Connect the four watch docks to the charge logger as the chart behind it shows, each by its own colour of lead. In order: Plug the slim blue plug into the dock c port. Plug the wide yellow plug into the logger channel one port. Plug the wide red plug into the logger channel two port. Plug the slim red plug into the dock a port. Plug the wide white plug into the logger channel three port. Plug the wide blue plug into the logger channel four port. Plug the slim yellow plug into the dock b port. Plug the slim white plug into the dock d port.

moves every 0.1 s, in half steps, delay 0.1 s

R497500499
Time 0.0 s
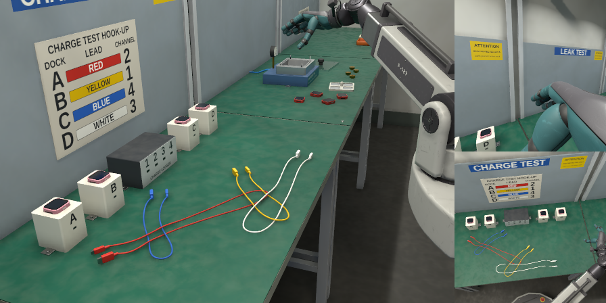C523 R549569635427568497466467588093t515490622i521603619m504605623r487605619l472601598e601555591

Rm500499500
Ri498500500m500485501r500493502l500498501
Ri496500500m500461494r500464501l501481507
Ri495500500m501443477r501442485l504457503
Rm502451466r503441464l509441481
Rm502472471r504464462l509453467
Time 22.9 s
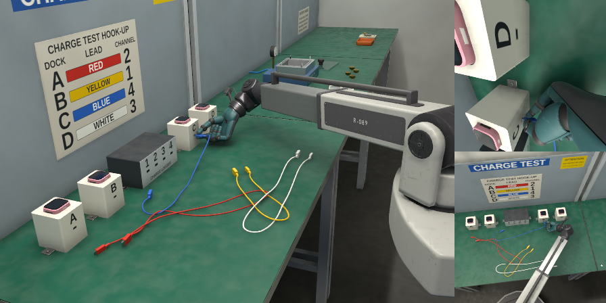C523 R470639606412501452498600505000t514546620i516561622m507533571r492529564l483531556e527609603

R481498495503504505500t506529483
R481498495506502503500
R479496496
R479492496
R480492493499502503500
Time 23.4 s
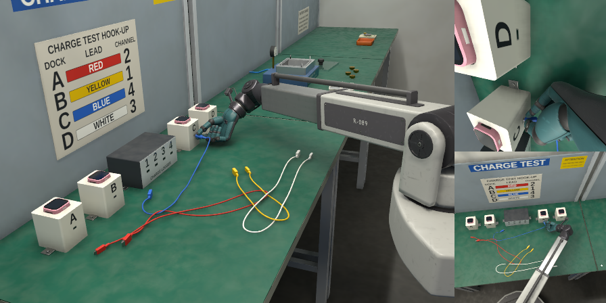C523 R470639606412501453497600508000t512547620i516562622m507533571r492529564l483531556e527609602

hold
hold
R480494493499502503500
R480494493497502502500
R477494492500504500500
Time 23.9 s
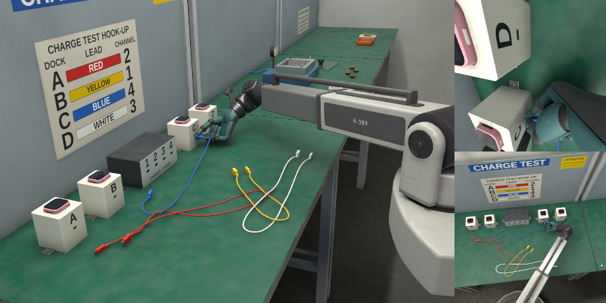C523 R469639606411500454497600507000t512548619i516563622m506533571r492529564l483531556e527609602

R475494493504504500500
R475494493
R474492494501502502500
hold
hold
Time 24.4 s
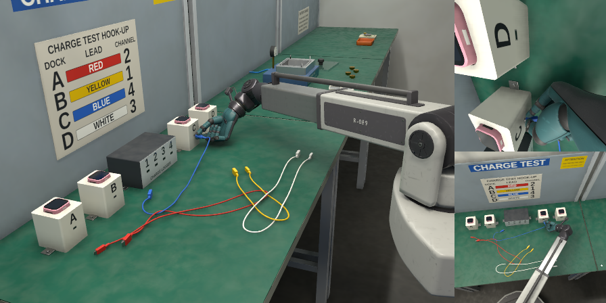C523 R469639606410502457499600507000t511548619i516563622m506533571r492529564l483531556e527608601

R478496494
R483498494
R485500495
R490500494
R490500494
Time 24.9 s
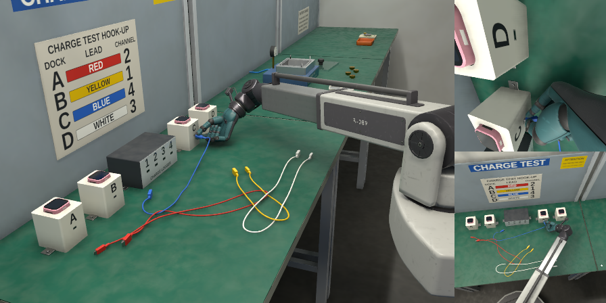C523 R469639606410502457498600507000t512548619i516562622m506533571r492529564l483531556e527608601

R490502494
hold
R490500494
hold
hold
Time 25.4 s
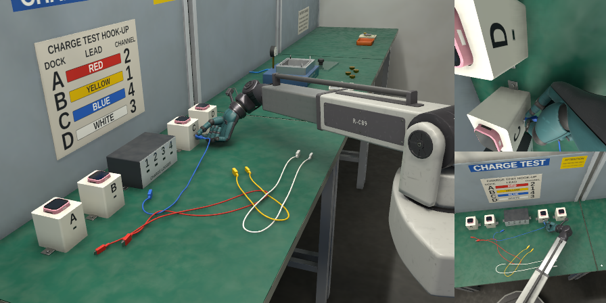C523 R470639606410501457498600508000t512548619i517562622m506533571r492529564l483531556e528609600

Rt504514493i502481494r500500499
R488500495t499500500i500499500m500500499r499500500l499500500
Rt500499500i500501500m500501500r499500500l499500500
Rm501500500r500500499l501500500
Rt501500499i501501500m501500500r501500500l501500500
Rm500500499
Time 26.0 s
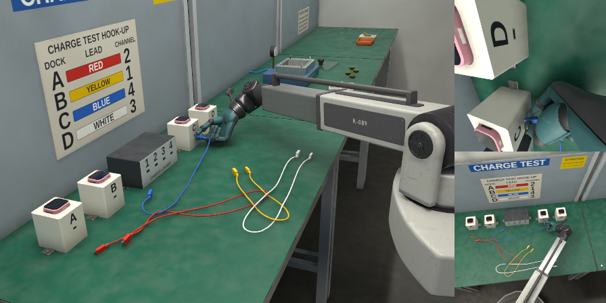C523 R469639606410501457498600508000t512545620i516564622m506533571r491529564l482531556e528609600

Rt500496500i500505501m500500501r500500501l500500501
Rt502485501i500509500m500502505r500500505l500500505
Rt503483502i500511501m500501510r499501509l500500509
Rt502489501i499511500m500499509r499501508l500501510
Rt501496501i500509500m500500507r499502506l500501505
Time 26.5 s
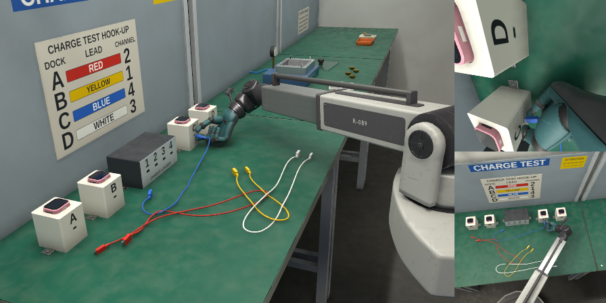C523 R469639606410501457498600508004t514532621i515567623m507534576r492529570l482531561e528609600

R496502500497498499500i500507500m500501505r500501503l500501502
R499500498i501506499m499503504r500501503l500501502
R502500499499496498500m499501503l500500504
R503500498499496498500i501502499m500501502l500500504
R503500498498496497500i500496500
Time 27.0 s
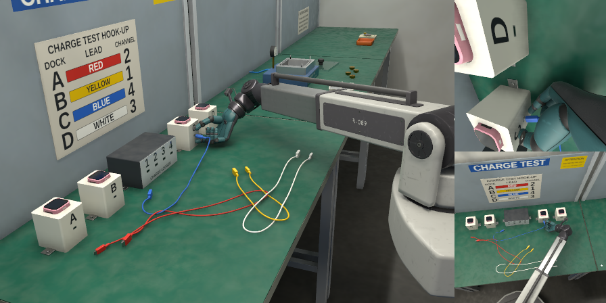C523 R469639605411501455499600506013t515528622i515576623m506536586r491531577l482532568e527608601

R503498498496496498500i499493501
R503498498496496498500i499493500
R505498497i500495500
R503498498498498497500i500497500
R502500496498496497500i500498500
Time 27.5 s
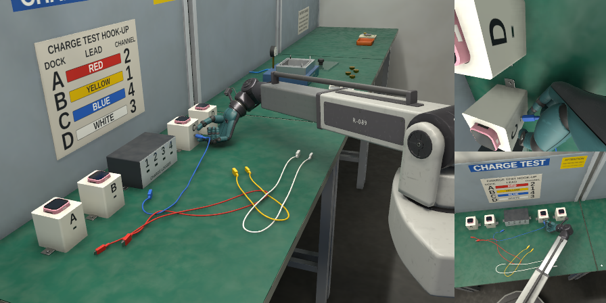C523 R471639605412502453501600504010t515528622i515569623m507536587r491531578l482532570e528608602

R502500496498496497500
R503498498496498498500
hold
R500500500500498500500
hold
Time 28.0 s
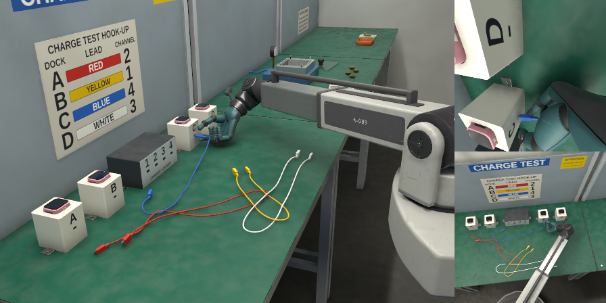C523 R472639605413503451503600501009t515528622i515567623m507536587r491531578l482532570e528607604

hold
R499500498500502500500t500501500i500499500
R499500498500504500500t501505500i501496499
R499500498500504500500
Rt500504500i500497500
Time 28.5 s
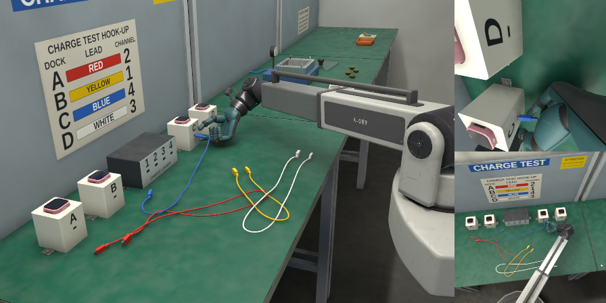C523 R472639604413503451503600501007t515530622i515566623m507536587r491531578l482532570e528607603

Rt500504500i500502500
Rt500504500i500501500
Rt500504500i500498500
Rt500504500
Rt500504500i500499500
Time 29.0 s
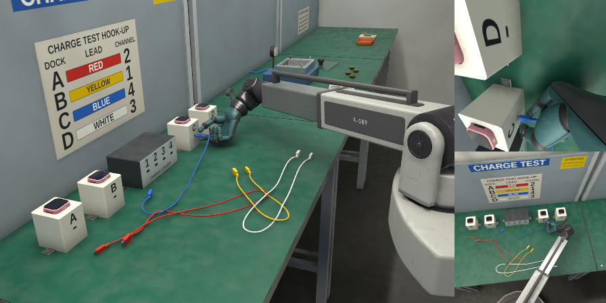C523 R472639604412503452503600501000t515536622i516565622m507536587r491531578l482532570e528607603

Rt500504500i501497500
Rt500504500i501495499
Rt499504500
Rt499504499i500497499
Rt500507497i500497500
